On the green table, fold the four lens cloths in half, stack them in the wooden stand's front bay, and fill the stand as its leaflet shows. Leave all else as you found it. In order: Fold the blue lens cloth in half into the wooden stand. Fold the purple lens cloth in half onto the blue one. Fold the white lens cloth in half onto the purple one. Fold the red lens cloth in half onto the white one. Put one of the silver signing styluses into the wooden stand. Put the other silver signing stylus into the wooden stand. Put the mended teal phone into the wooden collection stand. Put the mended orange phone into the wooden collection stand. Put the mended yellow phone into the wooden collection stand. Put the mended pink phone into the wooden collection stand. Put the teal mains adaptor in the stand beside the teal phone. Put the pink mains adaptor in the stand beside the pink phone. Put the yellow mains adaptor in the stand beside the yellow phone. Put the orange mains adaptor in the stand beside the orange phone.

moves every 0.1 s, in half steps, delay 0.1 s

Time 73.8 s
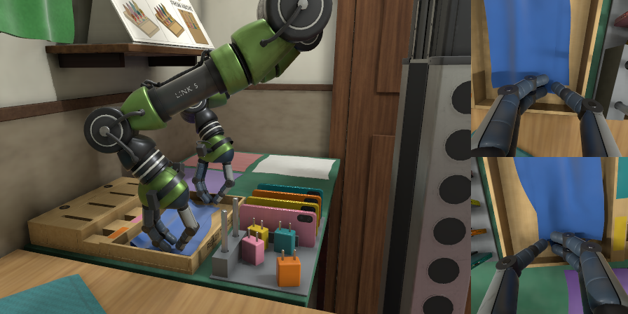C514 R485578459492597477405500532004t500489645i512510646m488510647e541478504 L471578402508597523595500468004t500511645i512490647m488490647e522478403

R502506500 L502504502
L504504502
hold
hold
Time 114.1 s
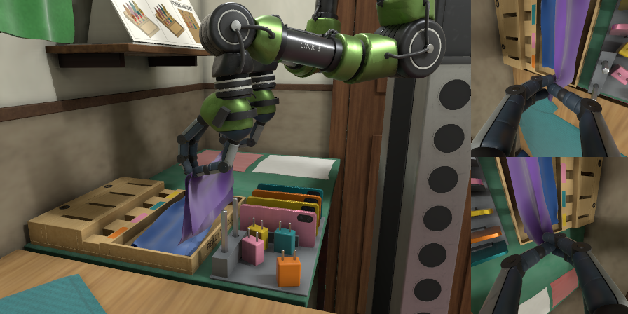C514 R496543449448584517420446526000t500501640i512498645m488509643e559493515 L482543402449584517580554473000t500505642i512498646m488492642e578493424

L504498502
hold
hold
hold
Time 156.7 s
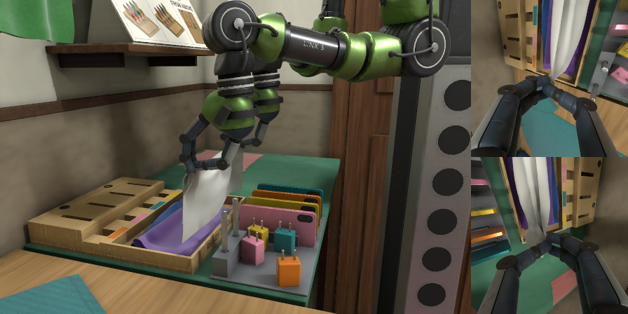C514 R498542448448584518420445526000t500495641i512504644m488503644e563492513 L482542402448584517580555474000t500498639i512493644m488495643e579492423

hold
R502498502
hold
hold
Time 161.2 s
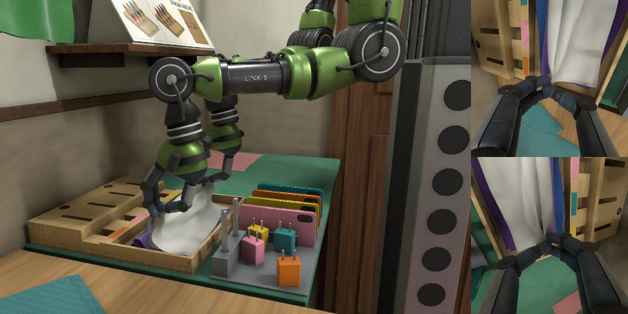C514 R479564451459590514415456529000t500495641i512504644m488503644e550489505 L464564405458590514585544471000t500498639i512493644m488495643e556494417

R479522510 L477520510500500498500
R479522510500500498500 L477520510500500498500
R479522510 L477520510498500498500
R479520510498500498500 L475520509498500498500
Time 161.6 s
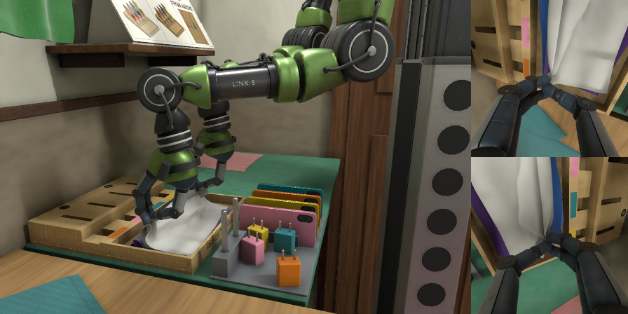C514 R475568452460591514414457529000t500495641i512504644m488503644e546487504 L459568406459590514586543471000t500498639i512493644m488495643e551494416

R479520510498500498500 L477520510
R479520510 L475520511
R479520510 L477520512500500498500
R481520510500500498500 L477518510
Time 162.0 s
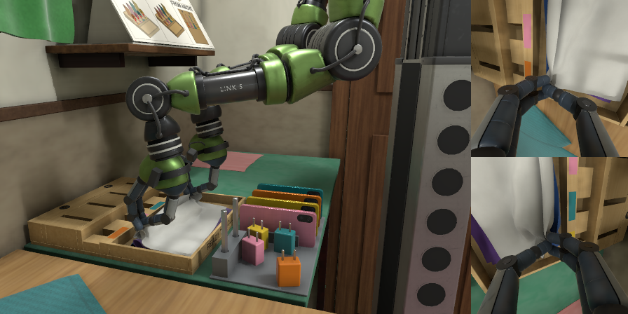C514 R472572454461591513414459529000t500495641i512504644m488503644e542485502 L455572408460591514586542471000t500497639i512493644m488495643e546493415

R481516508 L481516508
R485512506 L483512506
R489508505 L487508505498500500500
hold
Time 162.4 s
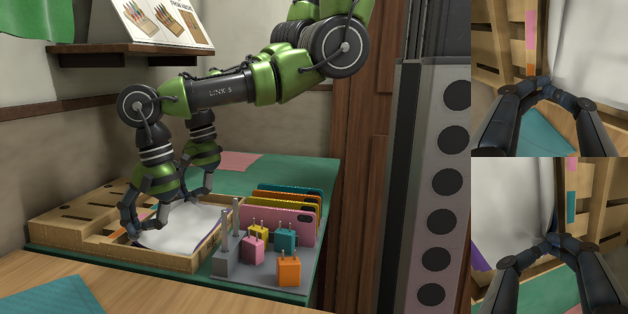C514 R469574454462591513413459529000t500495641i512504644m488503644e539484501 L452574409461591514586541471000t500497639i512493644m488495643e542492415

L498500504
L502500502500500500500
hold
hold
hold
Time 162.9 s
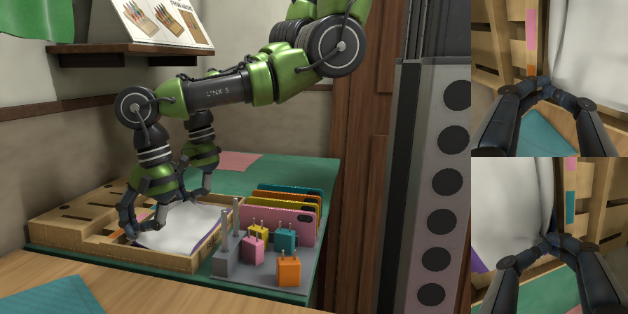C514 R468575455462591513413459529000t500495641i512504644m488503644e538483501 L452575409461591513586541471000t500497639i512493644m488495643e541492415

R504494500 L504492500
R508488499 L508486499
R514478498500500502500 L514476498500500502500
R521470496500500504500 L521468496
R525462495 L525460493502500504500
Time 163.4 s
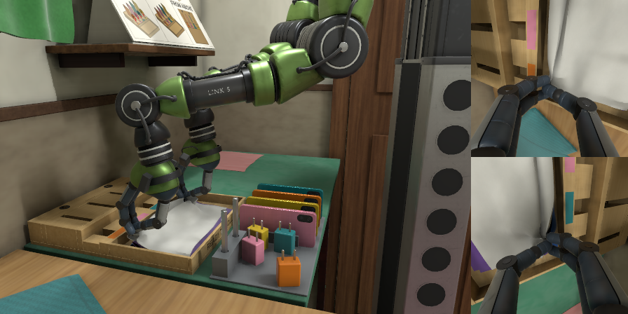C514 R469573454461591513414459529000t500495641i512504644m488503644e541485502 L453572408461591513586541471000t500497639i512493644m488495643e544492415

R529456493502498504500 L531456491502500504500
R531454491502498504500 L531454491502500504500
R533454492501500506500 L535454492502500504500
R533454492501500506500 L535454490502500504500
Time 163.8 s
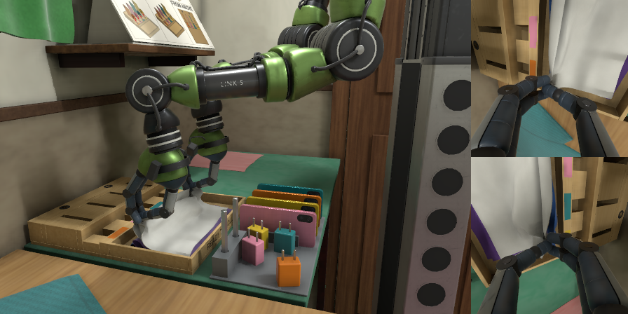C514 R474566453459590513414457528000t500495641i512504644m488503644e547487505 L457566407459590514585543471000t500497639i512493644m488495643e551494416

R535456492 L537456490502500504500
R535456492502500504500 L537456490502500504500
R537458490502500504500 L539456490502500504500
R537458490502500504500 L540458488501500506500
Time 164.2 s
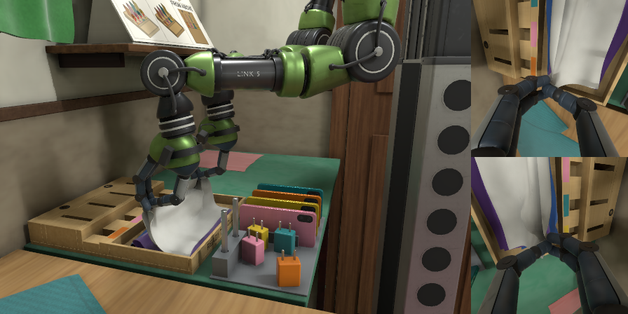C514 R479559451457589514416454528000t500495641i512504644m488503644e552489507 L463559405457589515584546472000t500497639i512493644m488495643e558494417

R539458490502500504500 L541458488
R540460488502500504500 L541458488500500504500
R540460488502500504500 L541460488500500504500
R541462488 L543462489
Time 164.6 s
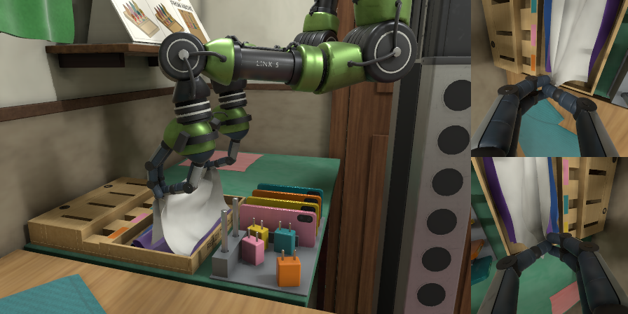C514 R485552449454588515417452528000t500495641i512504644m488503644e556491508 L469552403455588516583548472000t500497639i512493644m488495643e565494418

R541464490502500504500 L546464487502500504500
R541466488 L548466487
R541470490 L548468487
R543472489500500502500 L548472487500500502500
